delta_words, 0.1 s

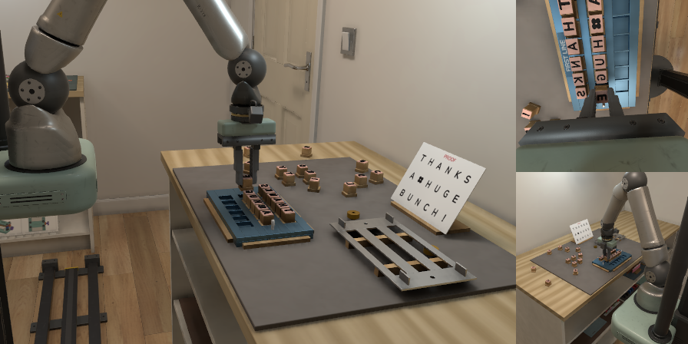R -13 344 1015, 2 100 -7, -95 0 -30, 19. Base. Camera 411, 1 31 95, 100 -3 0

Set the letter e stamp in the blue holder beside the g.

R down 14 close 19 B500500500
